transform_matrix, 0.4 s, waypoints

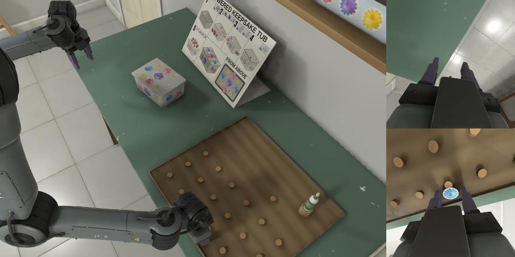R 224 -504 20, 11 -8 -99, -47 -88 2, 48. L 448 223 155, 1 0 -100, -100 4 -1, 56. Base. Camera -3 -661 923, 47 36 -81, 60 -80 -1
right matrix: 0.874 -0.473 0.112 0.224 -0.466 -0.881 -0.079 -0.504 0.136 0.017 -0.991 0.020; gripper: 0.048
left matrix: -0.037 -0.999 0.006 0.448 -0.999 0.037 0.001 0.223 -0.001 -0.006 -1.000 0.155; gripper: 0.056
base: 0.000 0.000 0.000

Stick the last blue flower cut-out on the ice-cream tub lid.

right matrix: 0.874 -0.472 0.113 0.224 -0.466 -0.881 -0.079 -0.504 0.137 0.017 -0.990 0.019; gripper: 0.034
left matrix: -0.037 -0.999 0.006 0.448 -0.999 0.037 0.000 0.223 -0.001 -0.006 -1.000 0.155
